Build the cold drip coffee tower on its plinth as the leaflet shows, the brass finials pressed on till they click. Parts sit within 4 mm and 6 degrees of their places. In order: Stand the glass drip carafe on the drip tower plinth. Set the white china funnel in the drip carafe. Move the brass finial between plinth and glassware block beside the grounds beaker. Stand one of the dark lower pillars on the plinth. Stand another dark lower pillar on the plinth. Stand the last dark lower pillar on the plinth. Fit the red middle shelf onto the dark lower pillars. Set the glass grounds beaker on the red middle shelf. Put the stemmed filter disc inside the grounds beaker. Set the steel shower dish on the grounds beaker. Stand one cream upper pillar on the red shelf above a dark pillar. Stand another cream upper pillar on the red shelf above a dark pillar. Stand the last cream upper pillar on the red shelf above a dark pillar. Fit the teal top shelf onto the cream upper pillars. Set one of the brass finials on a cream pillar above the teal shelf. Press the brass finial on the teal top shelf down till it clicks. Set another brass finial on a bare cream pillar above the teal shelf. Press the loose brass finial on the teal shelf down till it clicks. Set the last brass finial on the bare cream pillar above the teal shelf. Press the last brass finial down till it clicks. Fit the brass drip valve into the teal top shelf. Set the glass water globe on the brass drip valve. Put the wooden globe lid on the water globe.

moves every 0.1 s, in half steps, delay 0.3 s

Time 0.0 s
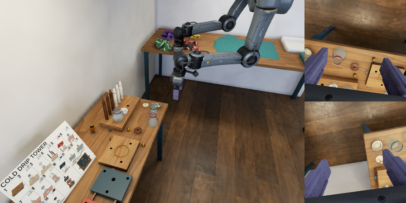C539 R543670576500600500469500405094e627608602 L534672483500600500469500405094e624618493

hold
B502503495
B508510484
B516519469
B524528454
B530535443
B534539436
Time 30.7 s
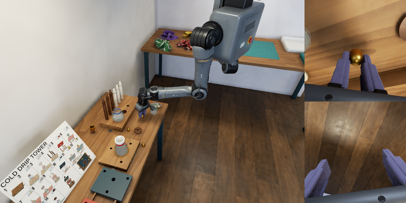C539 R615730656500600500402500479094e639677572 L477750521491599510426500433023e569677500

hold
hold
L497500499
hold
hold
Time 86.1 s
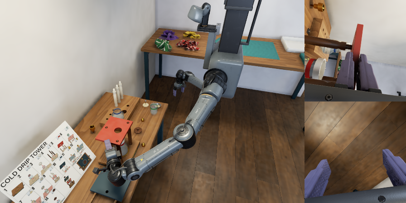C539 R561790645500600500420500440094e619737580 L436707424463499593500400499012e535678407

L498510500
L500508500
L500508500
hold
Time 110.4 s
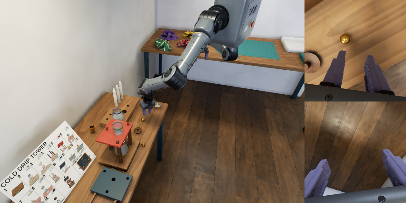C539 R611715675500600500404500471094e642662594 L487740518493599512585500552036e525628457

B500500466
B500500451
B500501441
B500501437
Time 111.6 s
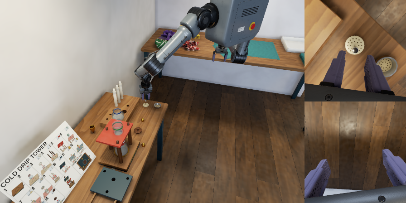C539 R652715670500600500400500504094e655662583 L483740562497599513598500521036e500628492

hold
hold
hold
E508499
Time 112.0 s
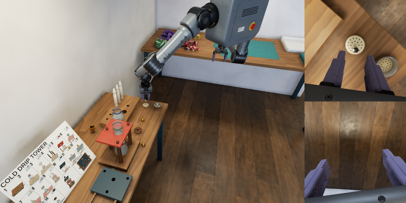C539 R652715670500600500400500504094e655662583 L483740562497599514598500521036e500628492

E530495
E562490
E595485
E620482
E631480
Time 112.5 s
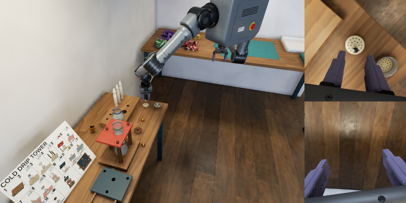C539 R652715670500600500400500504094e655662583 L483740562497599514598500521036e500628492

E628480
E610483
E579488
hold
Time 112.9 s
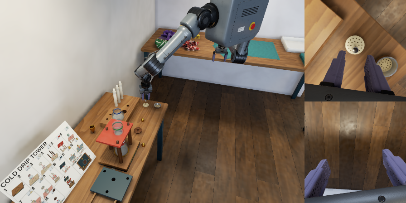C539 R652715670500600500400500504094e655662583 L483740562497599514598500521036e500628492

hold
hold
hold
hold
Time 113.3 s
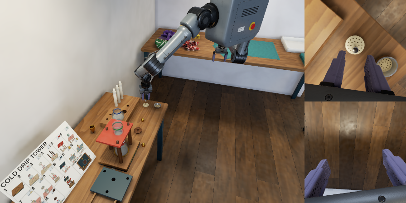C539 R652715670500600500400500504094e655662583 L483740562497599514598500521036e500628492

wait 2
L498512506
L496524511500502500500
L498532512
L499534510
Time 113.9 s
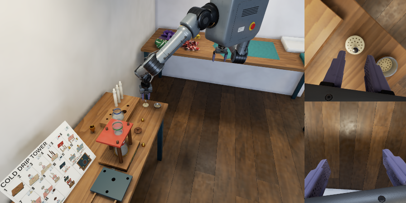C539 R652715670500600500400500504094e655662583 L483740562497599514598500521036e500628492

L498530508
L499522504
L500512500
L500504500
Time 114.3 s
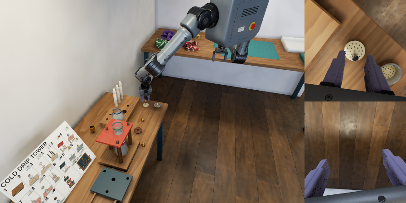C539 R652715670500600500400500504094e655662583 L483747564498599514598499520036e501633496

hold
L500500500499500502464
hold
hold
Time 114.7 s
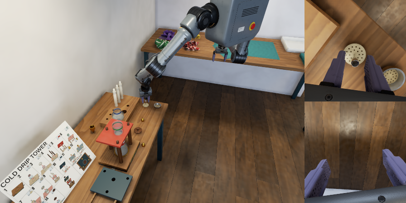C539 R652715670500600500400500504094e655662583 L483750565498599514598500520036e502635498

hold
hold
hold
hold
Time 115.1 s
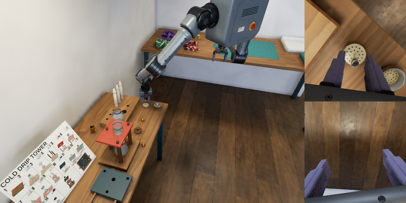C539 R652715670500600500400500504094e655662583 L483750565497599513598500520036e502635498

hold
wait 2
L495482490
L491464476
L482450452
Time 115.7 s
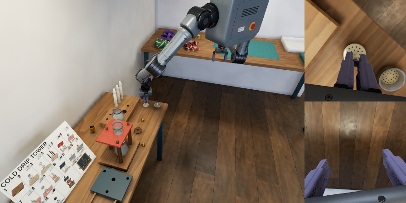C539 R652715670500600500400500504094e655662583 L483750565497599513598500520011e502635498

L476442431
L472438419
L472440419501500498500
L473440422
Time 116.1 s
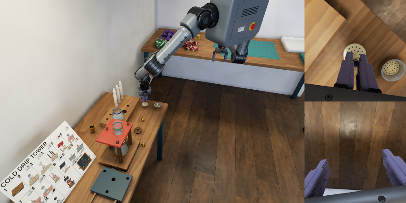C539 R652715670500600500400500504094e655662583 L481743559497599513598501520011e499628492

L472440419
L472442417
L474442420
L475442420
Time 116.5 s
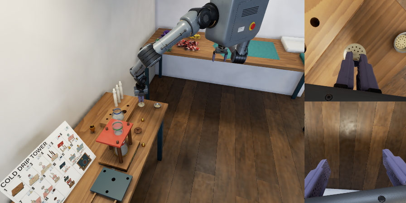C539 R652715670500600500400500504094e655662583 L475729541497599514598500520011e493607481

L473442422
L474440420
L474440418
L474440420
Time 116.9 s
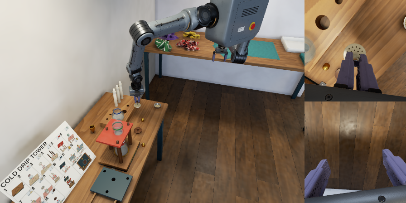C539 R652715670500600500400500504094e655662583 L469716523497599514598500520011e484579485

L475438420
L478440419
L477442417
L477444417
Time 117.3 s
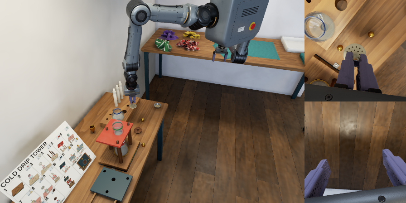C539 R652715670500600500400500504094e655662583 L463703505497599514598500520011e482559495

L477448415
L479454411
L477460408
L476468406
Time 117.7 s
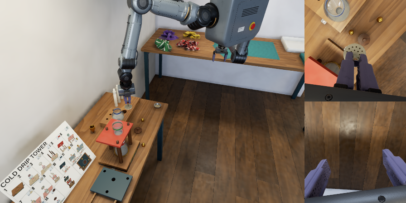C539 R652715670500600500400500504094e655662583 L458689487497599514598500520011e484550497

L475476401
L478488400
L478498407
L482512431
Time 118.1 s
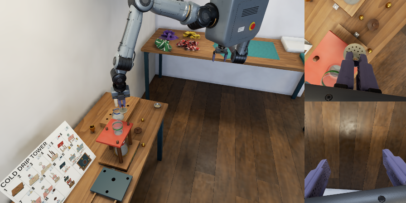C539 R652715670500600500400500504094e655662583 L454681469497599514598500520011e485550493

L490522459
L495518482
hold
hold
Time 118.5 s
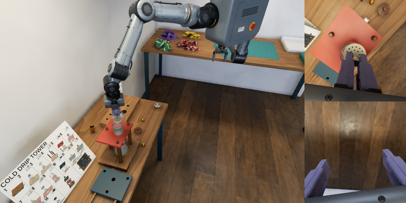C539 R652715670500600500400500504094e655662583 L448679447498599514598499520011e487560484

hold
hold
L501504498
L501508496
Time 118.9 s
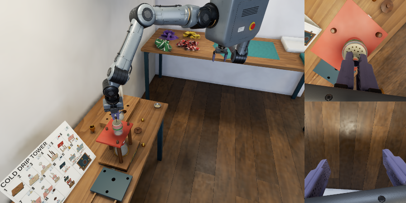C539 R652715670500600500400500504094e655662583 L448682444497599514598500520011e487563482

L501510498
L500512500
L500512500
L503510499
L500510500
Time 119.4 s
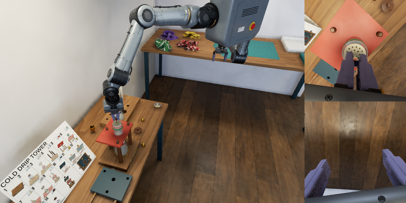C539 R652715670500600500400500504094e655662583 L448683444497599514598500520011e487564482

L500510500
L500510500
L500512500
L500512500
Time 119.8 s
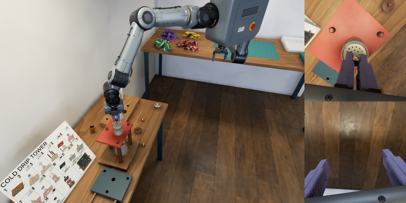C539 R652715670500600500400500504094e655662583 L448685444497599514598500520011e487566481

L500510500
L500510500
L500510500
L500510500
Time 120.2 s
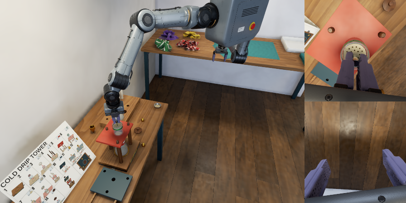C539 R652715670500600500400500504094e655662583 L448688444497599514598500520011e487569481

L500510500
L500512500
L500512500
L500510500
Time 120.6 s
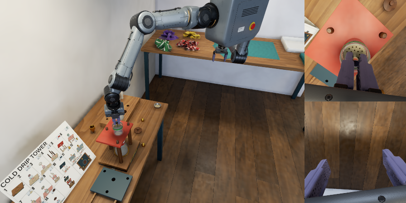C539 R652715670500600500400500504094e655662583 L448690444497599514598500520011e487570480

L500510500
L500510500
L500510500
L500510500
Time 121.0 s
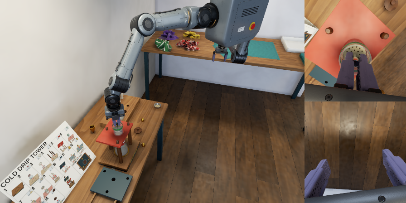C539 R652715670500600500400500504094e655662583 L448693444497599514598500520011e487572480

L500512500
L500512500
L500510500
L498510499
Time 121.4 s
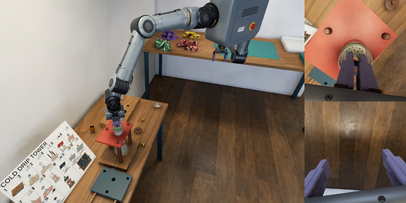C539 R652715670500600500400500504094e655662583 L448695444497599514598500520011e488574479

L500510500
L502506501
hold
hold
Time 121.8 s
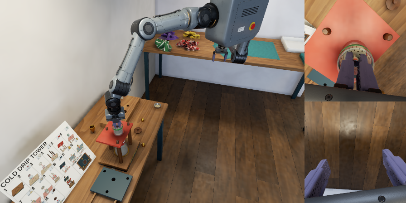C539 R652715670500600500400500504094e655662583 L448697444497599514598500520011e488577478

L500502500500500500510
L500502500500500500506
hold
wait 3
L500498500
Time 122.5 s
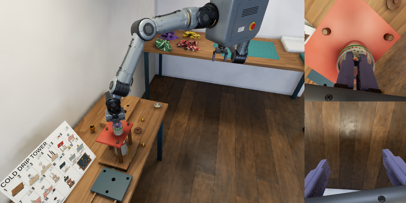C539 R652715670500600500400500504094e655662583 L448698444497599514598500520011e488577478

L501484498
L501468496
L499458496
L499460497
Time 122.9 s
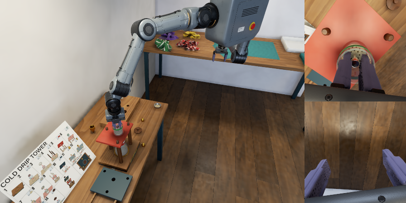C539 R652715670500600500400500504094e655662583 L448699444497599514598500520017e488577478

L501474498
hold
L500500500
hold
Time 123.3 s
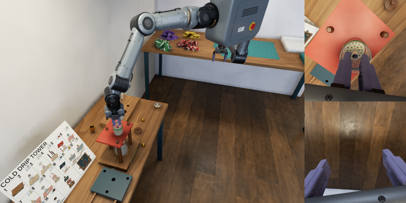C539 R652715670500600500400500504094e655662583 L448691443497599513598500520017e487571480

L499498502500500500540
L506490515500500500540
L514480534500500500540
L525478559498500499540
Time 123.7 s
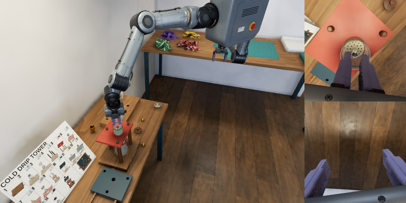C539 R652715670500600500400500504094e655662583 L448689443497599514598500520017e487570480

L535484581499500497540
L539502593499500497540
L539518593496500499539
L538530590496500499500
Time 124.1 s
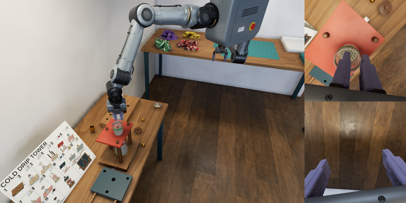C539 R652715670500600500400500504094e655662583 L451686450497599513598500520027e486561485

L537536588496500499500
L537542586
L538544584498500499500
L540546583496500499500
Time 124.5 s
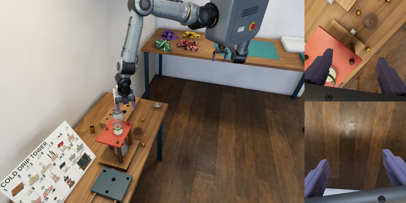C539 R652715670500600500400500504094e655662583 L460689471498599511598500520081e485553492

L540546583
L543544581498500499500
L544544579496500499500
L544546579496500499500
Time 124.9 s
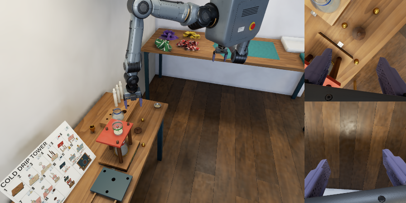C539 R652715670500600500400500504094e655662583 L468699490498600508598500520081e484555493

L545548580
L544550578498500499500
L542552577496500499500
L542556577496500499500
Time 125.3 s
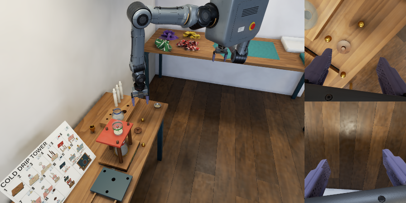C539 R652715670500600500400500504094e655662583 L478709508499600506598500520081e483565489

L543558575496500499500
L542558572
L542558572497500501500
L543558573496500501500
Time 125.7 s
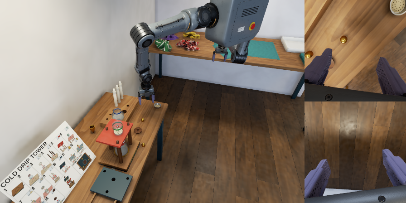C539 R652715670500600500400500504094e655662583 L488721525500600504598499520081e487588481

L543558573496500499500
L544558571
L543558569498500499500
L536548556
